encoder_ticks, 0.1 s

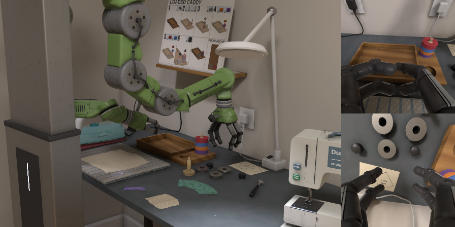R joints 5 -3 45 61 137 123 39, 529 -238 97, 6 -1 -100, -6 100 -2, 56, tips 18 -36 147, 18 36 147, -18 36 146, -18 -36 146. L joints -49 -38 20 107 109 57 -39, 428 39 129, 89 -8 -44, -9 -100 0, 0, tips 0 0 147, 18 -11 108, -18 -11 108, -18 11 108. Torso joints 749. Base. Camera -906 -1354 665, 69 68 -24, 70 -71 0
2104,2011,2560,2741,3603,3451,2491,56,18,-36,147,18,36,147,-18,36,146,-18,-36,146,1494,1621,2273,3261,3290,2699,1607,0,0,0,147,18,-11,108,-18,-11,108,-18,11,108,749,0,0,2048

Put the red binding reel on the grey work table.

2034,2041,2563,2728,3575,3500,2566,57,18,-36,147,18,37,147,-18,36,146,-18,-36,146,1494,1620,2273,3262,3290,2699,1607,0,0,1,147,18,-11,108,-18,-12,108,-18,12,108,749,0,0,2048
